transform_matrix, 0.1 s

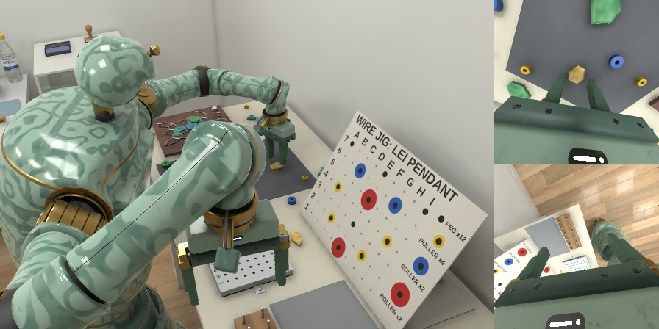R 419 -399 314, 0 1 -100, -97 -26 -1, 110. L 481 328 38, 2 -1 -100, -69 73 -2, 42. Base. Camera 473 -843 812, -6 83 -56, 100 3 -5
right matrix: 0.258 -0.966 0.004 0.419 -0.966 -0.258 0.006 -0.399 -0.005 -0.006 -1.000 0.314; gripper: 0.110
left matrix: -0.727 -0.686 0.017 0.481 -0.686 0.727 -0.008 0.328 -0.007 -0.017 -1.000 0.038; gripper: 0.042
base: 0.000 0.000 0.000

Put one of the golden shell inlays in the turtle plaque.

right matrix: 0.258 -0.966 0.004 0.419 -0.966 -0.258 0.006 -0.399 -0.004 -0.006 -1.000 0.314
left matrix: -0.727 -0.686 0.017 0.481 -0.687 0.727 -0.008 0.328 -0.007 -0.018 -1.000 0.028
